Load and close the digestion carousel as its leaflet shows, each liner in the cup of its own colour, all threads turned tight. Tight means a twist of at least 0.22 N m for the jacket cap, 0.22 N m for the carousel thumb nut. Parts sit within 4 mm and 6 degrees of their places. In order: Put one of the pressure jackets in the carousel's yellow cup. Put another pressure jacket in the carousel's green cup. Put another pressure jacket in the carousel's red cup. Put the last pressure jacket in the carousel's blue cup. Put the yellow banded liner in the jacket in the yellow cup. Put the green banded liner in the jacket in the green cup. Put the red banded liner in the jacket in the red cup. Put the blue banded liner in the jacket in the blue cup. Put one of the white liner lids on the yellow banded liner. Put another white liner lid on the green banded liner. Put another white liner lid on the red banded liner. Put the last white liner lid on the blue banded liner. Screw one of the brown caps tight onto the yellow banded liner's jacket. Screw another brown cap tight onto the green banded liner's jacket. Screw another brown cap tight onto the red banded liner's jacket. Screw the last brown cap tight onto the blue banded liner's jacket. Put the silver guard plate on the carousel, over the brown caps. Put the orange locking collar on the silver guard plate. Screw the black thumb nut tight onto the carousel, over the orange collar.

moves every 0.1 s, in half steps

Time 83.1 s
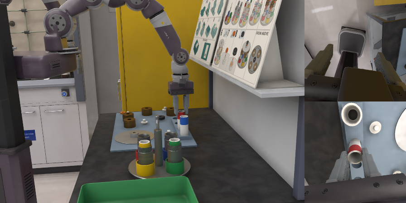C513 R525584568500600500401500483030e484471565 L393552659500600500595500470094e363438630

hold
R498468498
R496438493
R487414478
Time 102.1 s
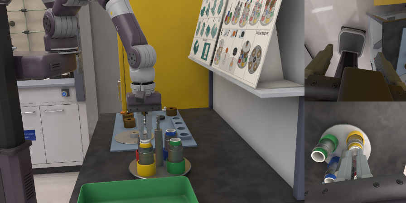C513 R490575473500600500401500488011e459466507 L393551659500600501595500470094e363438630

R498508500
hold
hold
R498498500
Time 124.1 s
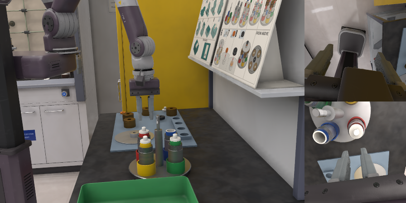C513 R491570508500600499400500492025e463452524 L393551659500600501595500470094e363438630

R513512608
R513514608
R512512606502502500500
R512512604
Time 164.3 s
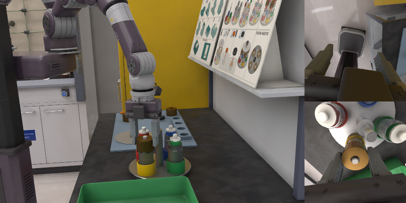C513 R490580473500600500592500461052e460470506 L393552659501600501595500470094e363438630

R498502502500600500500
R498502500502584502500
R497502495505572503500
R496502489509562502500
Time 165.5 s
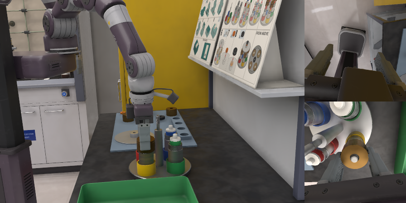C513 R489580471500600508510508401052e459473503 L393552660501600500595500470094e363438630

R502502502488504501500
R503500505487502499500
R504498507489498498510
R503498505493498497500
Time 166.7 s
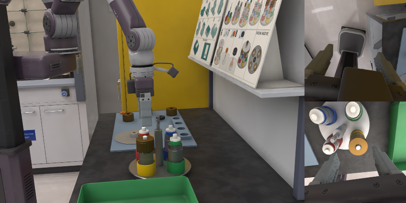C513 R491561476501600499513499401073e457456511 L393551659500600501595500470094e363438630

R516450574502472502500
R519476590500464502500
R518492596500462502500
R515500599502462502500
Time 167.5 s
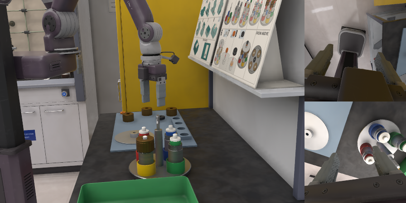C513 R497560516500600499563499422073e462445532 L393552659500600501595500470094e363438630

R500524596502462500500
R496524595502460500500
R493524593502460500500
R489524594502462502500
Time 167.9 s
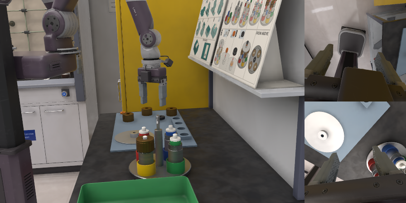C513 R497566536500600499582499443073e466446543 L393552659500600501595500470094e363438630

R487522593502462500500
R485522591502462500500
R483524592502460500500
R476524591502460500500
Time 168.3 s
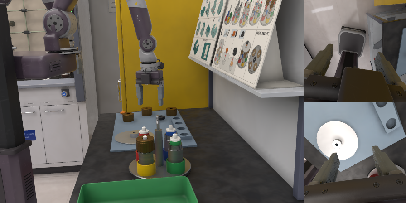C513 R494570553500600499594500465073e469448556 L393552659500600501595500470094e363438630

R475524591502462500500
R472524590502462500500
R470522588502460500500
R466524589502460500500
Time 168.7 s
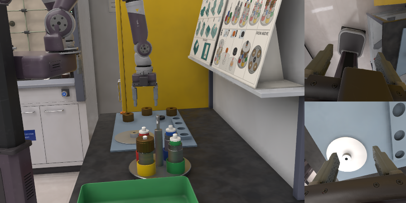C513 R488577575500600499600500497073e470452570 L393552659500600501595500470094e363438630

R463524588502462500500
R462522588502462500500
R457524587500462502500
R453524586500460502500
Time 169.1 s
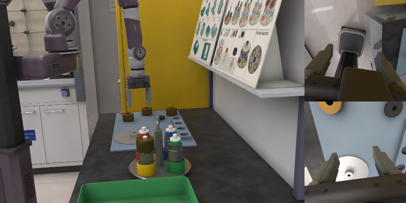C513 R480582594500600499597500525073e467456585 L393552659500600501595500470094e363438630

R449524587502460500500
R449524587502462500500
R446524581502464500500
R451518568502468500500
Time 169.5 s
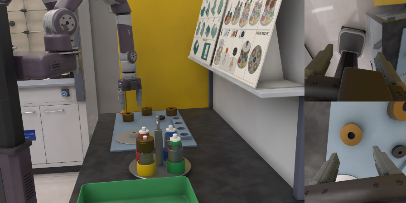C513 R471587610501600499588500548073e460461601 L393552659500600501595500470094e363438630

R462514551502476502500
R477508527502486502500
hold
hold
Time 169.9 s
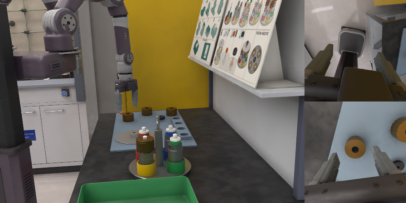C513 R466589617500600500582500558073e456463607 L393552659500600501595500470094e363438630

hold
R498522498
R498544498
R498552498
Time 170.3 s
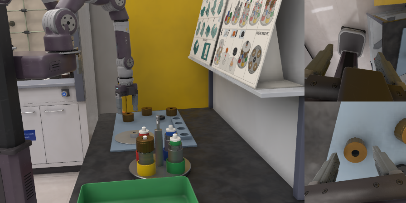C513 R466595617500600500581500558073e458468608 L393552659500600501595500470094e363438630

R498546498
R498526498
hold
hold
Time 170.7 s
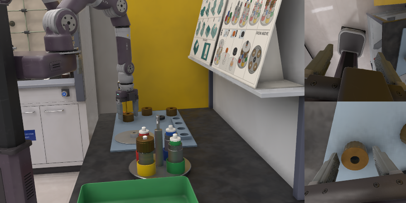C513 R466600617500600500582500558073e459474609 L393552659500600501595500470094e363438630

R498498498500500500460
R498498498500500500460
R498498498500500500460
R498498498500500500490
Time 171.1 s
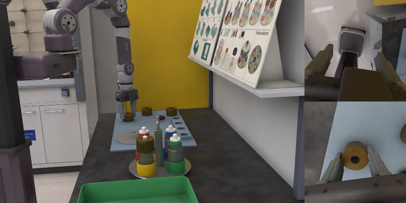C513 R466600617500600500582500558052e459474609 L393552659500600500595500470094e363438630

R498498498500500498490
R498498498500500498490
hold
R498498498500500500500
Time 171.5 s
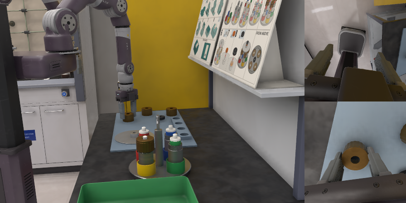C513 R466600617500600500582500558052e459474609 L393552659500600500595500470094e363438630

hold
hold
hold
R499470496500498500500
R506444489500492500500
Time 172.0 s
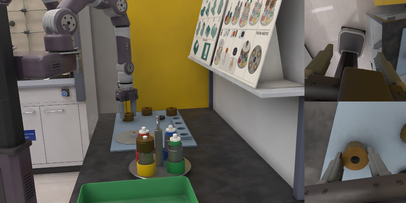C513 R466598617500600500581500558052e459472609 L393552660500600500595500470094e363438630

R525438464500474500500
R543444434500454500500
R553454415500442500500
R556464408500438500500e543468421
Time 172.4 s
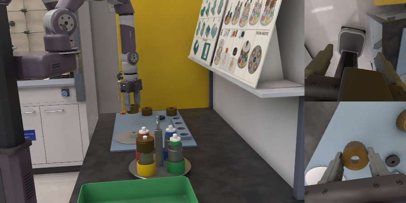C513 R475587604501600500560499580052e465461598 L393552659500600500595500470094e363438630

R556468408500436500500e533474415
R554464409500436500500e529474414 Le502498502
R549464406500436500500e525474415 Le502500500
R549466402500434500500e514478413
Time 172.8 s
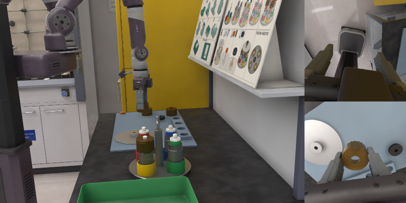C513 R486580584500600501517499599052e472455579 L393552659500600500595500470094e363438630

R544466401498434500500e509478416
R542466399498436498500e508480423 Le502500498
R541466397500434498500
R537466396498434500500
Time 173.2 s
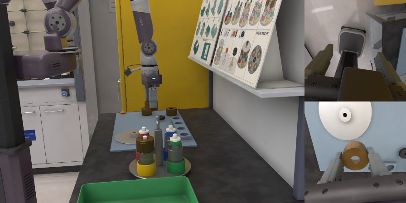C513 R496574563500600501468499595052e474450561 L393552659500600500595500470094e363438630

R535466394498436498500
R532466393498434498500
R530466393498434498500
R526466394498434498500
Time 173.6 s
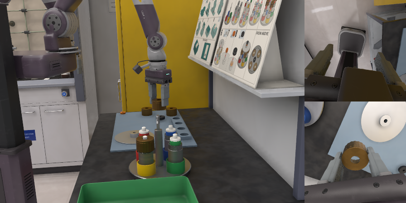C513 R503567540500600501427500569052e472448547 L393552659500600500595500470094e363438630

R524466393500434500500
R522466391500434500500
R519466390498434498500
R515466388498434498500
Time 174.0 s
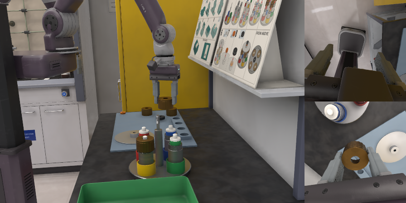C513 R508560517500600501403500526052e470448534 L393552659500600500595500470094e363438630

R511466389498436498500
R511468389500436498500
R509472388500436498500
R505482390498436498500
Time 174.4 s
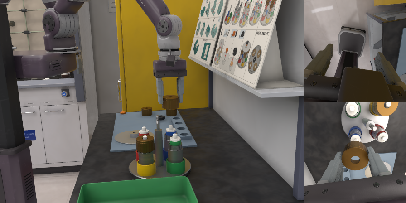C513 R510554494500600501402500478052e467451522 L393552659500600501595500470094e363438630

R503512401498444498500
R501542418498454498500
R499556445498468498500
R499552467498482498500
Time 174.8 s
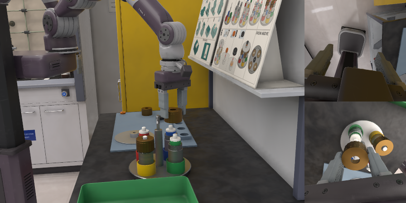C513 R511562476499600501416500446052e468464513 L393551659500600501595500470094e363438630

R499530486500492498500
R499508496500496498500
hold
hold
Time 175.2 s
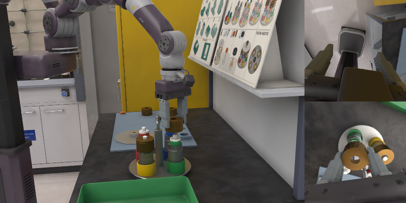C513 R511566474500600500418500443052e468468511 L393551659500600501595500470094e363438630

R498496502
hold
R498508500
R500528500
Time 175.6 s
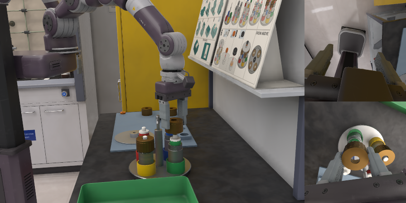C513 R511568474500600500418500443052e469469511 L393551659500600501595500470094e363438630

R500540502
R500540502
R500530500
R500522500
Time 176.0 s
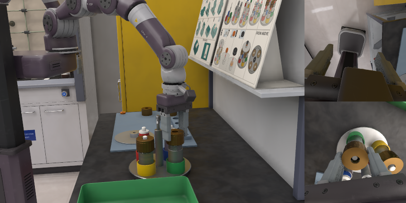C513 R512577474500600500418500443052e470476510 L393551659500600501595500470094e363438630

R498512502
hold
R498502502
hold
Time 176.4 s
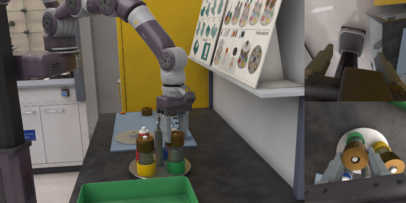C513 R512577474500600500418500443052e470477510 L393552659500600501595500470094e363438630

hold
R498502502500534500500
R498502502500570500500
R498502500500594500500
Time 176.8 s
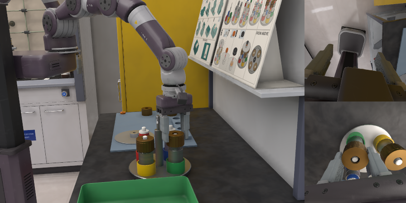C513 R512577474500600500404500473052e470477510 L393552659500600501595500470094e363438630

R496502501500608500500
R497502503500616500500
R498502502500616502500
R498502502500616502500
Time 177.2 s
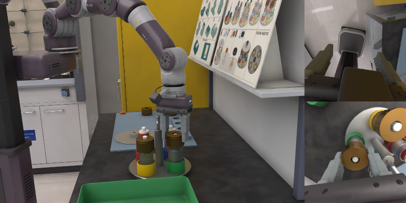C513 R512577474500600500411501546052e470477510 L393552659500600501595500470094e363438630

R497502503500616500500
R497502503500616500500
R498502502502616500500
R498502502502616500500
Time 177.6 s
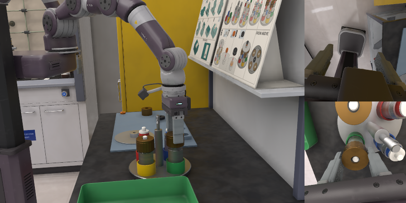C513 R512578474500600499488501599052e470477510 L393552659500600501595500470094e363438630

R498502502502616500500
R498502502502616500500
R498502502502616500500
R498502502500614500500
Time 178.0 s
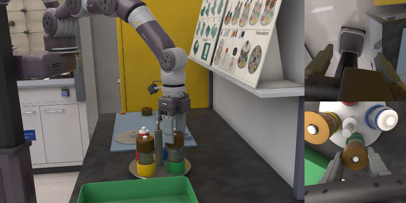C513 R512578474500600499568500574052e470477510 L393552659500600501595500470094e363438630

R498502502500614500500
R498502502500616500500
R498502502500618500500
R498502502500616498500
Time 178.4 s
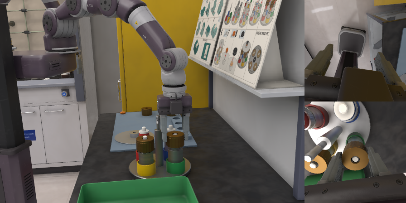C513 R512578474500600500600500496052e470478510 L393551659500600501595500470094e363438630

R498502502500616498500
R500502502500616500500
R500502502500616500500
R498502502500616498500
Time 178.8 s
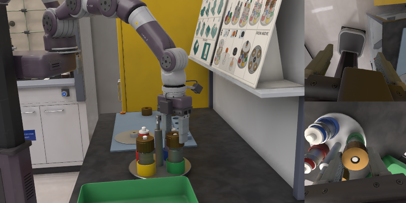C513 R512578474500600500562500421052e471478510 L393551659500600501595500470094e363438630

R498502502500616498500
R500502500500616500500
R500502500500614500500
R498502500498602500500
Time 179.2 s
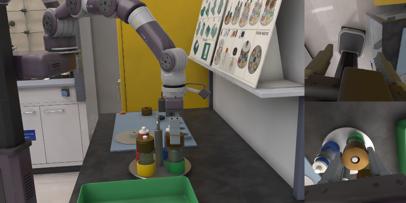C513 R512578474500600500482500402052e470478510 L393552659500600501595500470094e363438630

R498502502498582500500
R498502502500548500500
R498502500500518500500
hold
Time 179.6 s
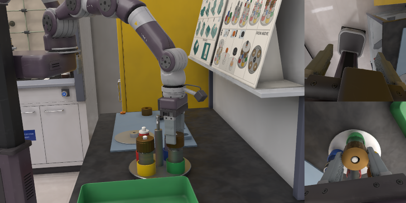C513 R512578474500600500454500411052e470478510 L393551659500600501595500470094e363438630

hold
R498496500
hold
hold
hold
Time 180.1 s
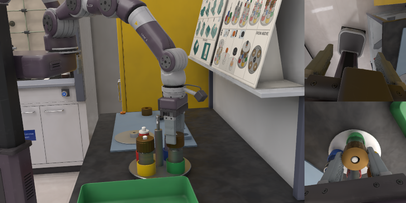C513 R512578474500600500454500411052e470478510 L393551659500600501595500470094e363438630

R498498500500500500510
R498498500500500500509
hold
hold
R498498502500498500500
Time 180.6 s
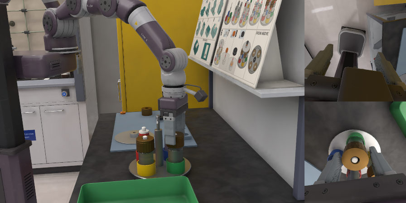C513 R512578474500600500454500411061e470478510 L393551659500600501595500470094e363438630

R498498502500472500500
R497498503500440500500
R497498503500412500500
R498498500500396500500
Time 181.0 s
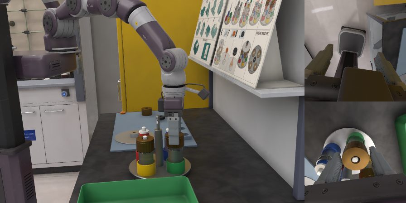C513 R512578474500600500483500401061e470478510 L393551659500600501595500470094e363438630

R498498500500388498500
R498498500500384498500
R498498500500386500500
R498496500500386500500
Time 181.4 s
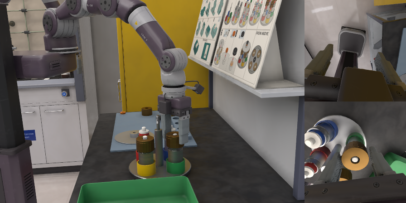C513 R512578474500600500571500429061e470478510 L393551659500600501595500470094e363438630

R498498502500386500500
R498498500500386500500
R498498500500386500500
R498498500500386500500
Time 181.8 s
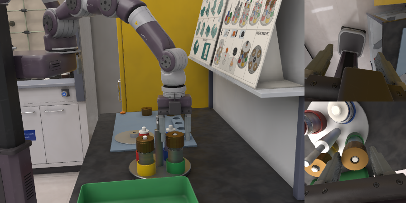C513 R512578474500600499600500507061e470478510 L393551659500600501595500470094e363438630

R498498500500384500500
R498496500500384500500
R498496500500386500500
R498498502500386500500
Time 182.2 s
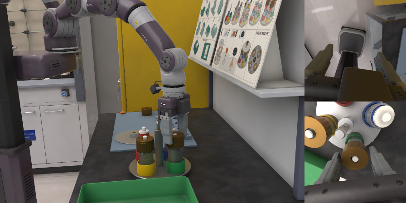C513 R512578474501600500559500581061e470478510 L393551659500600501595500470094e363438630

R498498502500386500500
R498498500500386500500
R498498500500384500500
R496498501500384500500
